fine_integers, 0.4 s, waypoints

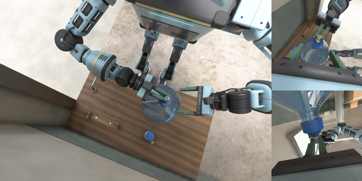R 406 94 375, 12 99 0, -99 12 0, 13. L 399 160 386, 14 -75 -64, -98 -18 -1, 88. Base. Camera 578 15 1053, -22 -8 -97, -34 94 0
40591,9402,37526,-11175,12652,11168,1293,39891,15972,38634,18721,-15729,8761,8800,0,0,0

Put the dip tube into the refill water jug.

40602,9395,37000,-11173,12655,11171,0,39890,15933,38658,18721,-15729,8759,8800,-82,8,1
